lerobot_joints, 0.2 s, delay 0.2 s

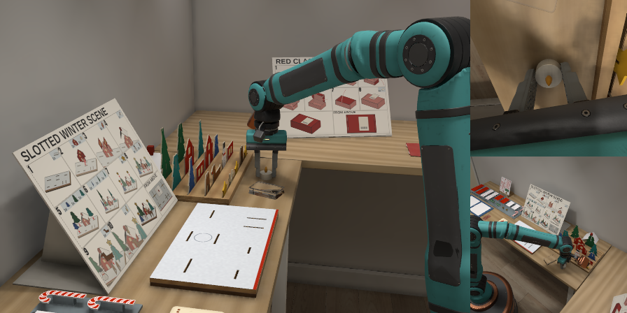R joints 32 9 105 0 67 37, 621 -344 18, -1 0 -100, 93 37 -1, 34. Base. Camera 104 933 548, 41 -85 -33, -90 -43 0
{"j1.pos": 31.5, "j2.pos": 8.6, "j3.pos": 104.8, "j4.pos": -0.1, "j5.pos": 66.7, "j6.pos": 36.8, "grip.pos": 31, "forward.pos": 0.0, "left.pos": 0.0, "turn_left.pos": 0.0}

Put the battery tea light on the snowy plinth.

{"j1.pos": 30.2, "j2.pos": 6.6, "j3.pos": 102.7, "j4.pos": -0.1, "j5.pos": 70.8, "j6.pos": 38.1, "grip.pos": 29, "forward.pos": -0.1, "left.pos": 0.2, "turn_left.pos": 0.0}
